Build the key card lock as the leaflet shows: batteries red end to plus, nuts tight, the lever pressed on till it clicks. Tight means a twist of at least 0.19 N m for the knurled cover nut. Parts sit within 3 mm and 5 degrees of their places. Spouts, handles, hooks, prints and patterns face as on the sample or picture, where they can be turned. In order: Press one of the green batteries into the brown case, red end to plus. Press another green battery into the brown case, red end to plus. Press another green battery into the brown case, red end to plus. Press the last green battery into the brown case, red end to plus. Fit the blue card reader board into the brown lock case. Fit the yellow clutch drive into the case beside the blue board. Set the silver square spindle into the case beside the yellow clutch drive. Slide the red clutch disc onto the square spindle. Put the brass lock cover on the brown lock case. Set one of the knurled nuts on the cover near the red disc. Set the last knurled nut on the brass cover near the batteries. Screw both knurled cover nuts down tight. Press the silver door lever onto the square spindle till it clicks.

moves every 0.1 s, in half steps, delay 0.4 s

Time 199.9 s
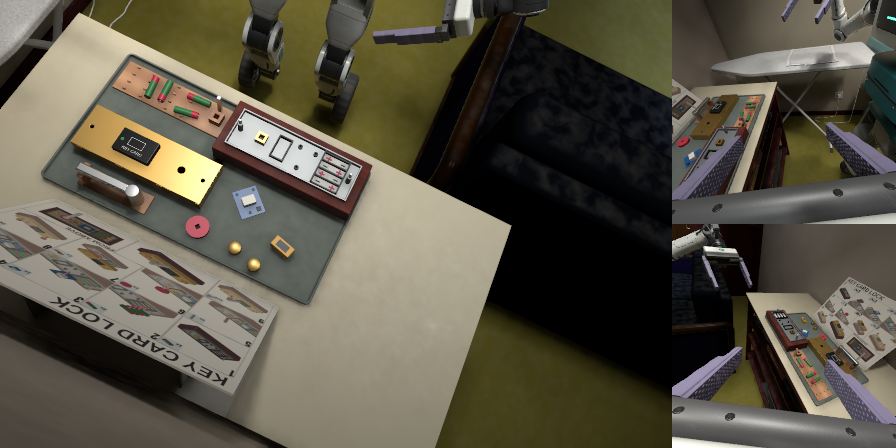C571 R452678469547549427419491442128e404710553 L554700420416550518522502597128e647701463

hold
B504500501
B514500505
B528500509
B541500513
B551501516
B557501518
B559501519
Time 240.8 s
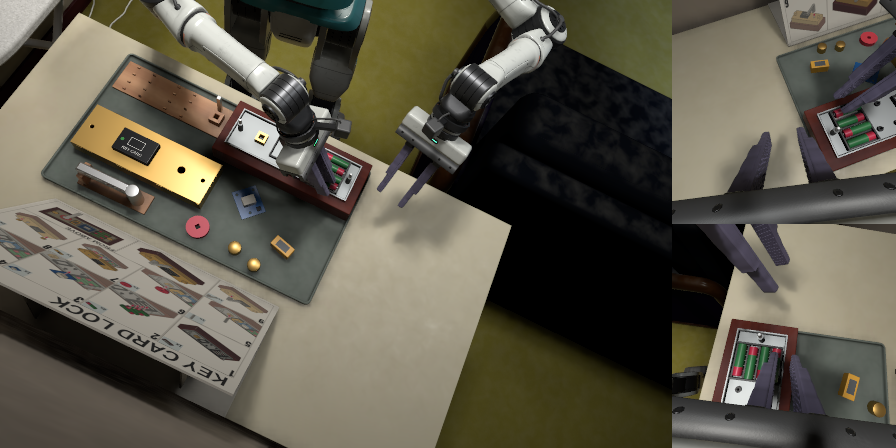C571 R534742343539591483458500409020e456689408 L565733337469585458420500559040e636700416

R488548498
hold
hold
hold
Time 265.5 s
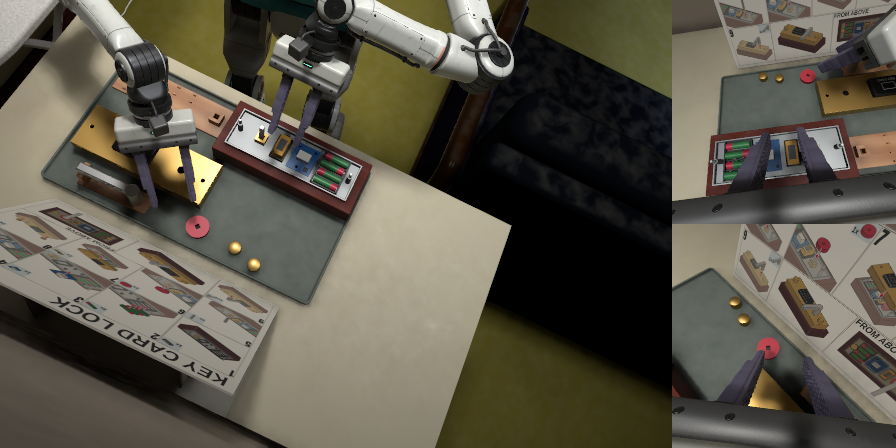C571 R461743329512583446402500479060e410697427 L513724359478584451409500541041e600687386

L577514442498498500500
L577512442498498500500e550490536
L579514442498496500500
L577512442
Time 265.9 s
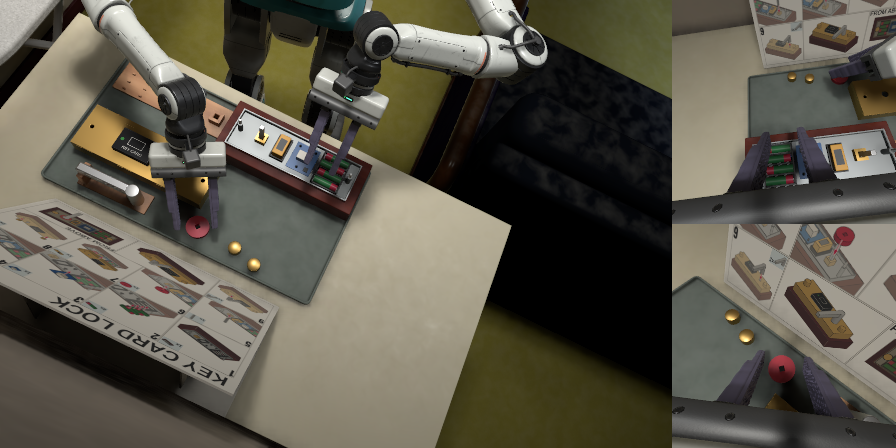C571 R470752322505583445400499490060e423701420 L530727346478584450408500540041e617688394

L575514441498498502500
L565510452
L545508468
L524504482
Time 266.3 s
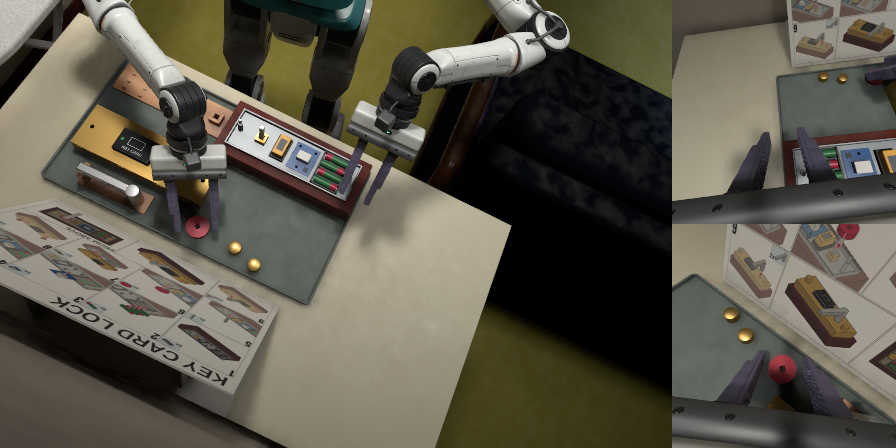C571 R470753322505583445401499490060e423701420 L548730333479583449408500538041e627687402

L509502494
L502500498
hold
hold
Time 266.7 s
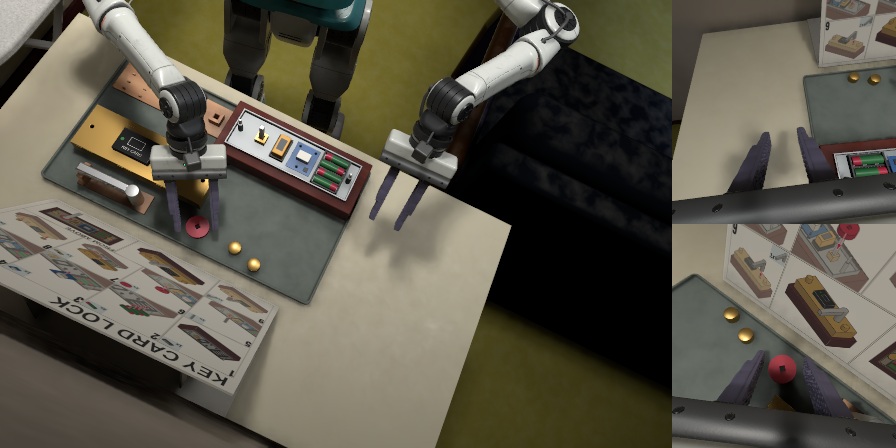C571 R470753322505583445401499490060e423701420 L562732322478583448407499537041e632687407

R500508500500514500500
R498518502498534500500
R498522502498532500500
R500520500500516500500
R500516500
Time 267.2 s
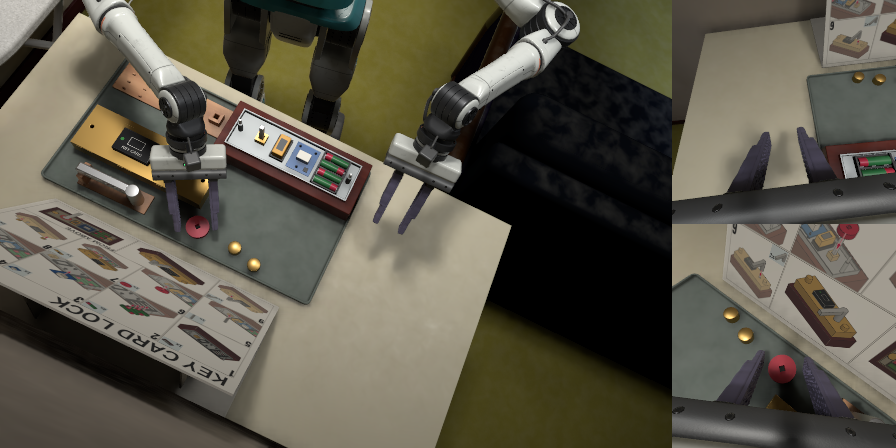C571 R470753322505583445401499490060e423701420 L563733321479583448407500537041e632687407

R500510500500500500480
R500504500
hold
hold
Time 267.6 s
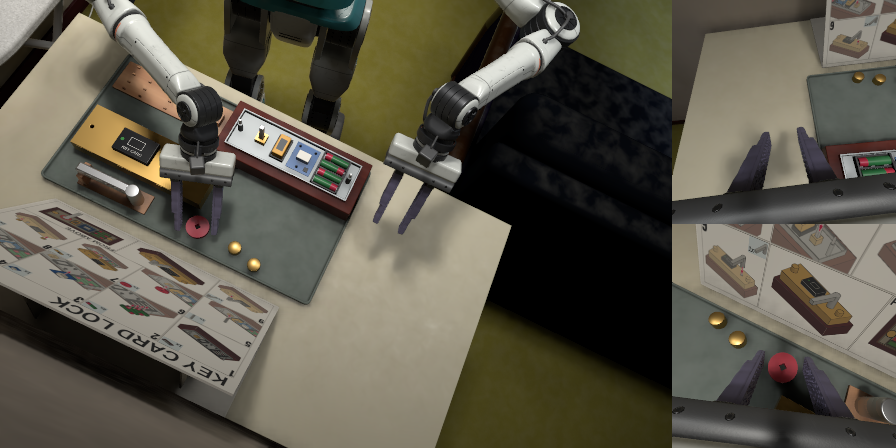C571 R470757322495583444400500509060e427703419 L563733321479583448407500537041e632687407

hold
hold
hold
R500490500500500500493
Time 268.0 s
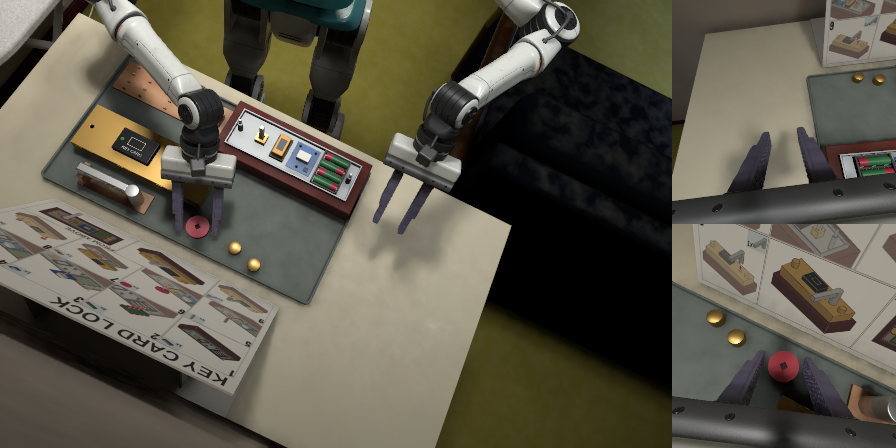C571 R470758322494583444400500509058e427704419 L563733321479583448407500537041e632687407

R500474500500500500504
R503454507
R509440516500496500500
R524434533500486500500
R538440554502474500500
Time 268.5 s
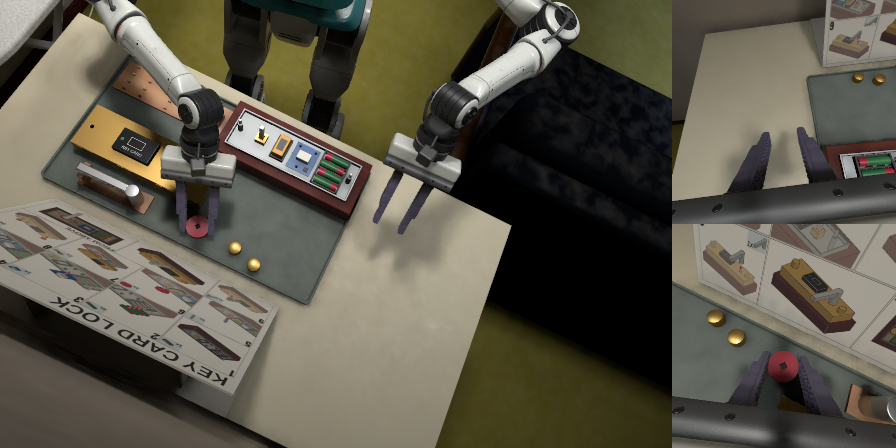C571 R470758322495583444400500509045e427704419 L563733321479583448407500537041e632687407

R548448569502466500500
R552454576502462500500
R554460578500460498500
R556464580500460498500
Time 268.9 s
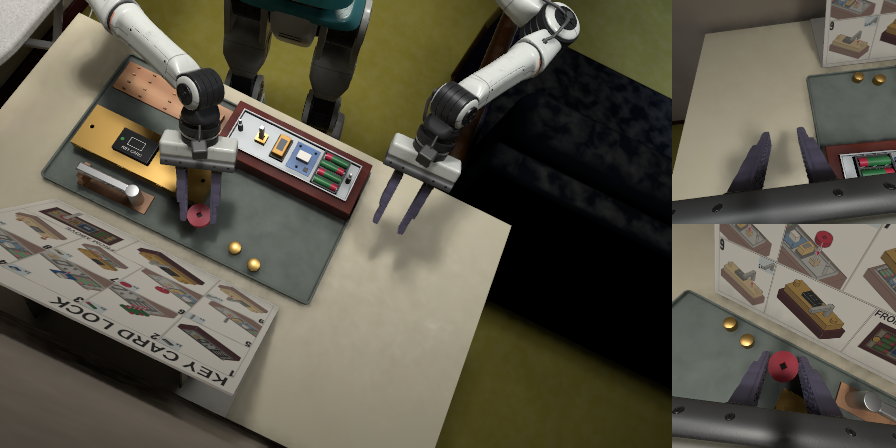C571 R472745326497582443400500504045e424699419 L563733321479583448407500537041e632687407

R557468583502460500500
R557470583502460500500
R554478580502464500500
R552488578502470500500
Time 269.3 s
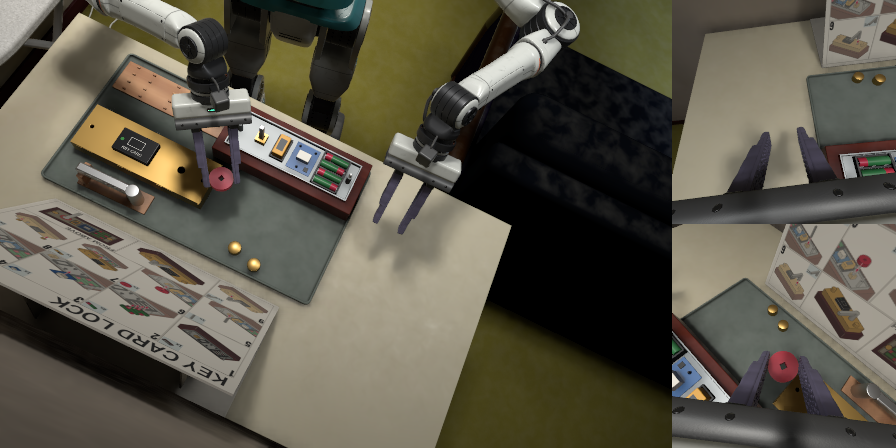C571 R483735342513582445403499477045e416697423 L563733321479583448407500537041e632687407

R539504559502480498500
R522520533
R508520512
R504510503500498500500
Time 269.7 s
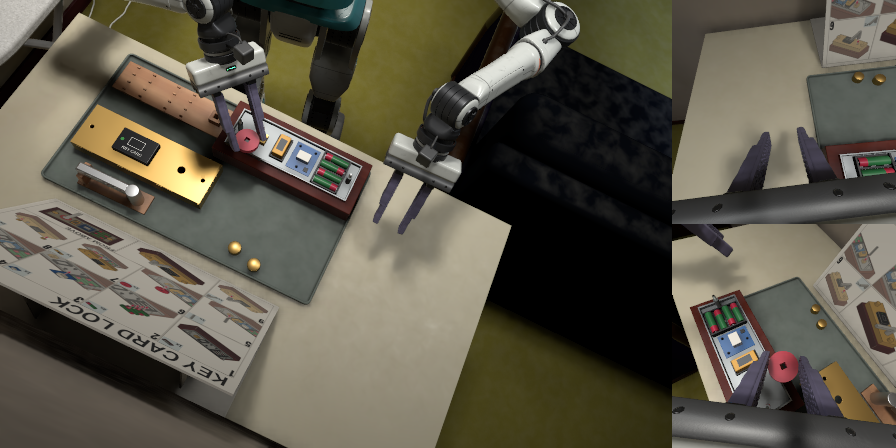C571 R495728360528583451413499450045e412696425 L563733321479583448407500537041e632687407

R500502500
hold
hold
R500502500500502500500
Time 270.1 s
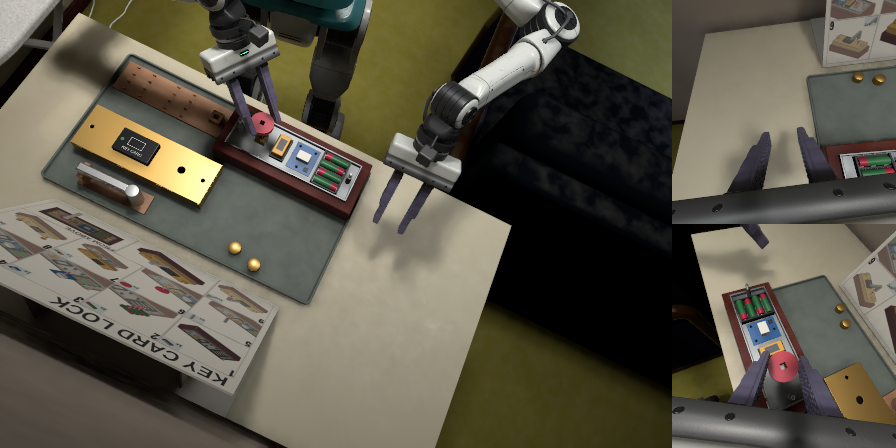C571 R501731369532583454418500442045e413698425 L563733321479583448407500537041e632687407

R500504500
R500506502498502500500
R498508502
R498512500
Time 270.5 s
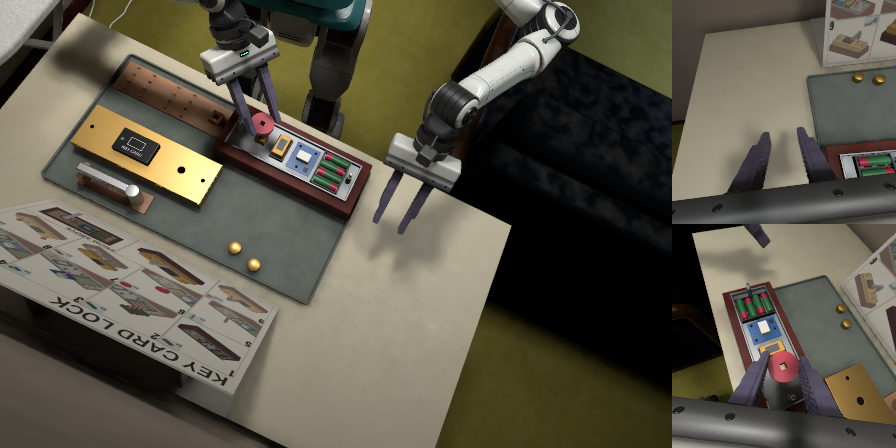C571 R501731369532583454419500442045e412698425 L563733321479583448407500537041e632687407

R500512498
R500510500
R500510500
R500510500
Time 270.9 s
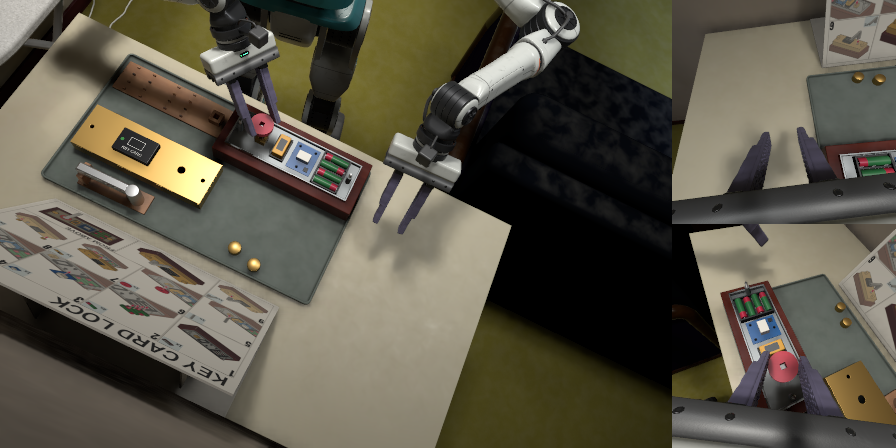C571 R501732369532582453418500443045e412699426 L563733321479583448407500537041e632687407

R500512500
R500512500
R500510500
R500510500
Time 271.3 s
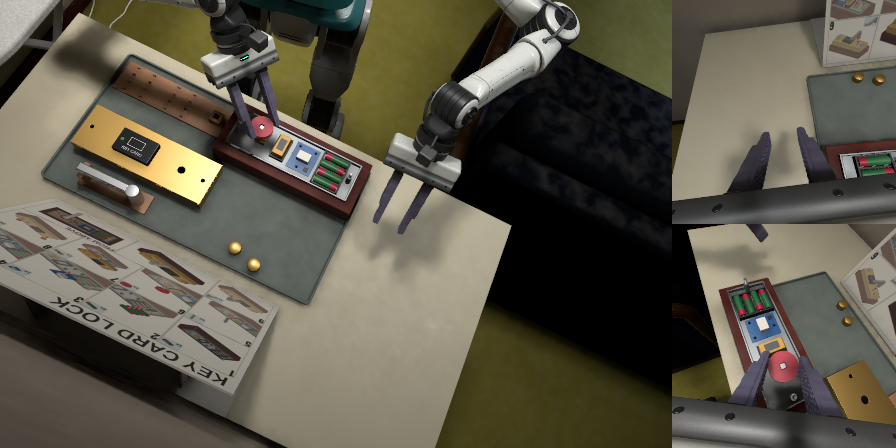C571 R501735369532582453418500443045e412700427 L563733321479583448407500537041e632687407

R500512500
R500512500
R500510500
R500510500
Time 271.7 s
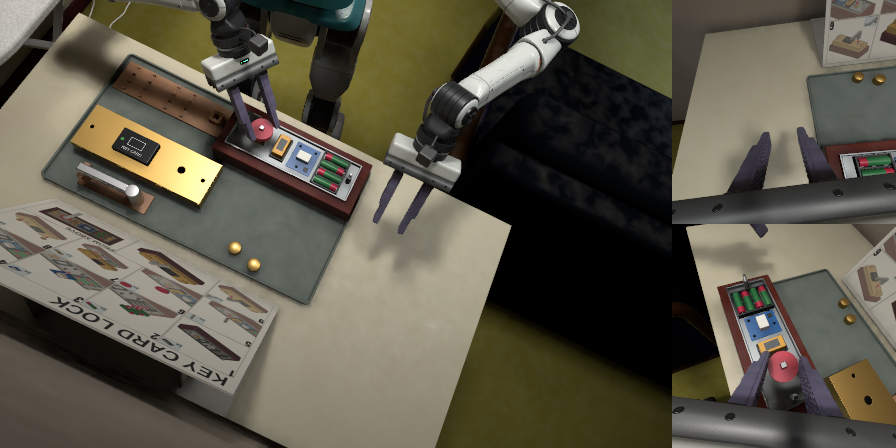C571 R501737369532582453418500443045e412701427 L563733321479583448407500537041e632687407

R500510500
R500512500
R500512500
R500510500
